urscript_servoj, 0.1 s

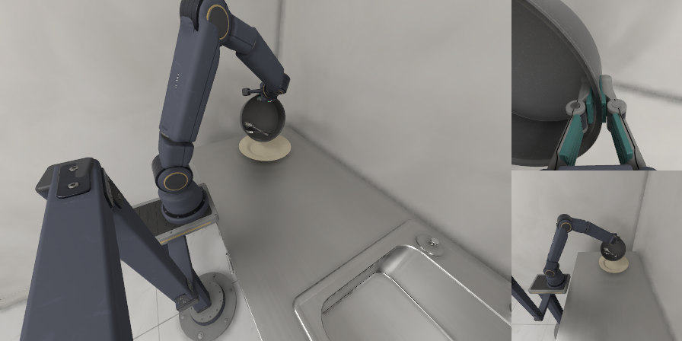R joints -4 22 15 104 77 50 -27, 531 314 255, 15 88 -44, 7 43 90, 5. Camera 149 -385 505, 35 67 -65, 89 -46 0
servoj([-0.0773, 0.3904, 0.2567, 1.8230, 1.3507, 0.8720, -0.4635])
rq_move(242)

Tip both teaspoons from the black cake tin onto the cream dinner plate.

servoj([-0.0661, 0.4866, 0.3087, 1.7884, 1.5164, 0.8806, -0.6143])
rq_move(255)
